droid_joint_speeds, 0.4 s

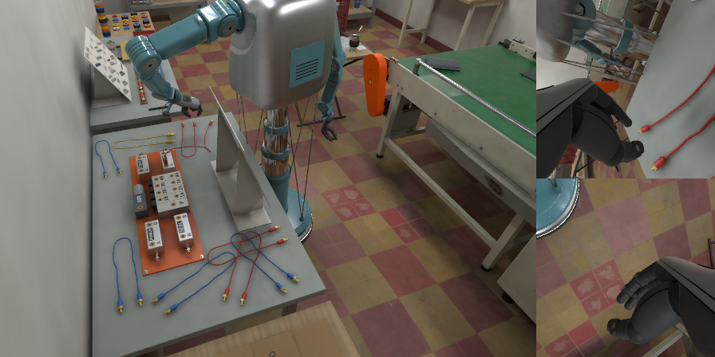R joints -14 19 -17 34 5 -24 13, -21 -416 604, -68 -22 -70, 73 -11 -67, 25, tips 15 27 124, 21 67 125, 4 67 126. L joints 23 81 -78 107 -42 33 27, 227 307 911, 37 -24 -90, 43 90 -7, 14, tips 15 -26 124, 15 -67 125, 6 -43 74. Torso joints 470. Base. Camera -1089 941 1795, 58 -47 -67, -63 -78 2

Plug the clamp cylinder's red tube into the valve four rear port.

[0.00, 0.00, 0.00, 0.01, 0.00, 0.00, 0.00, 0.74, 0.000, 0.000, 0.000, 0.000, 0.000, 0.000, 0.000, 0.000, 0.000, -0.01, -0.46, 0.06, -0.38, 0.02, 0.33, -0.68, 0.86, 0.000, 0.000, 0.000, 0.000, 0.000, 0.000, 0.000, 0.000, 0.000, 0.000, 0.000, 0.000, 0.000]
